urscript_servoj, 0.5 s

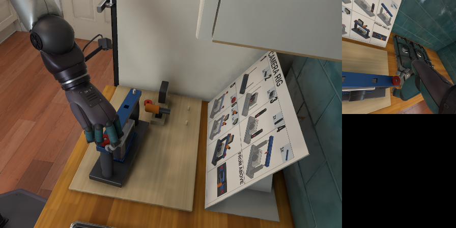R joints -60 42 -50 117 40 8 8, 516 95 168, -2 0 -100, 93 -36 -1, 38, tips 14 20 124, 23 73 125, 6 73 125, -10 40 66, -21 39 60. Torso joints 865. Camera 753 -267 643, -18 72 -68, 94 33 10
servoj([-1.0434, 0.7358, -0.8712, 2.0382, 0.7068, 0.1369, 0.1357])
rq_move(154)
set_thumb([0.014, 0.020, 0.124])
set_index([0.023, 0.073, 0.125])
set_middle([0.006, 0.073, 0.125])
set_ring([-0.010, 0.040, 0.066])
set_little([-0.021, 0.039, 0.060])
set_torso([0.865])

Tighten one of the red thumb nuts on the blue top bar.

servoj([-0.1866, 0.4974, -0.0019, 2.0868, 0.2720, -0.0900, -0.2415])
